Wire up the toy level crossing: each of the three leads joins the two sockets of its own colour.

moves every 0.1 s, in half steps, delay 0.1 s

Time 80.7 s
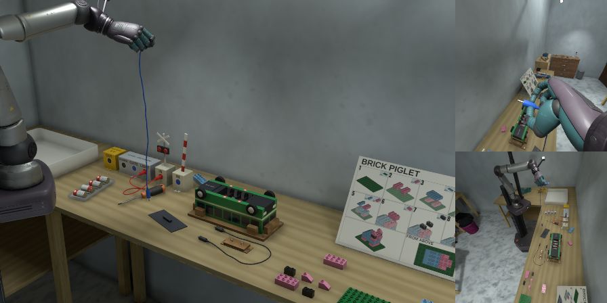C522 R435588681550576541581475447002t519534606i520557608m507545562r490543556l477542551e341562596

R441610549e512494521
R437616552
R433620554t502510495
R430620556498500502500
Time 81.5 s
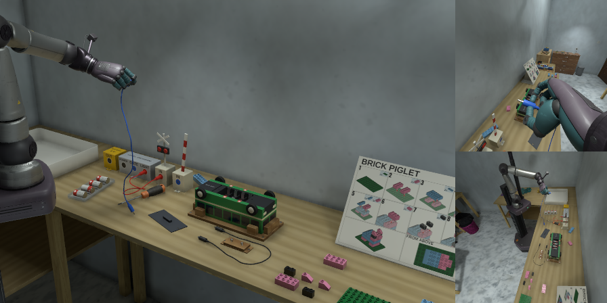C522 R413627701549578539581475447002t519534606i520557608m507545562r490543556l477542551e344559613

R426616561493502505500
R426614561493502505500
R428614562493502505500
R432614562491502505500
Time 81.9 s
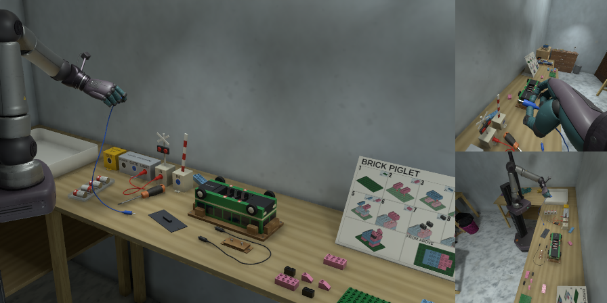C522 R403643710548580536581475446002t519534606i520557608m507545562r490543556l477542551e345560632

R434616562491502505500e482536629
R440616561491502505500e478544628
R444618561493502507500t501511495i501489493
R452618560493502507500t502513493i502487491
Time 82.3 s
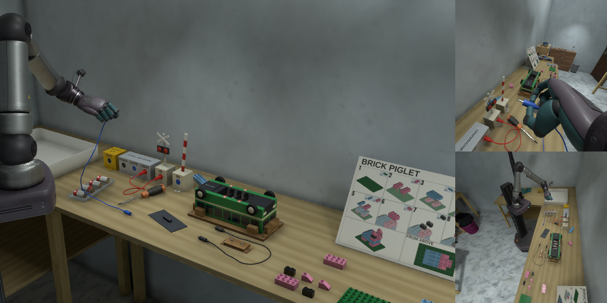C522 R393662720546583531581475446002t519534606i519557608m507545562r490543556l477542551e342567653

R460620559493502507500t502516492i503485490
R469622557491502505500t502518490i504484489
R479626556491502505500t501516492i503486491
R491630555491502505500t502518490i504483489
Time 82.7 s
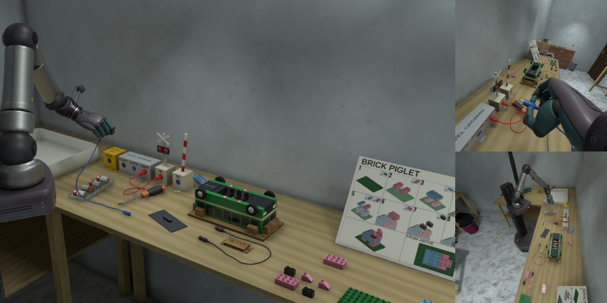C522 R388684730544586526581475446002t519535606i519557607m507545562r490543556l477542551e340578671

R505634553491502507500t502517490i504484489
R515636552i504483489
R523636550496502504500t502520488i504482487
R528636549498500502500t502522486i505480485e516618582
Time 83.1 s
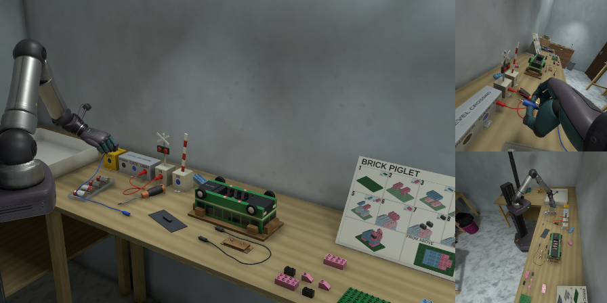C522 R390705739542588522581475446001t519535606i519557607m507545562r490543556l477542551e340594687

R528632549t502522487
R528618543
R523598538
R520568526
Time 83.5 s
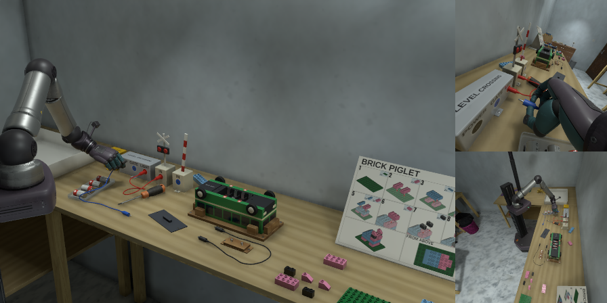C522 R394724746542588522581475446001t519535606i518557607m507545562r490543556l477542551e342612697

R512544517
Rt502518489i504483488r500500499
Rt501513493i503486492m500500499r500501498l500500499
Rt501509495i502490494
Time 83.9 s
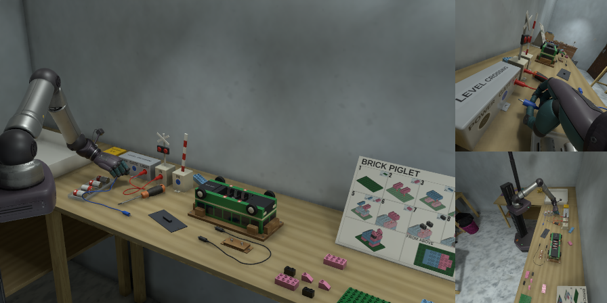C522 R395728748542588522581475446001t519535606i518557608m507545562r490544555l477542550e343618700

Rr499500500
Rm500500501r500500501l501500500
hold
hold
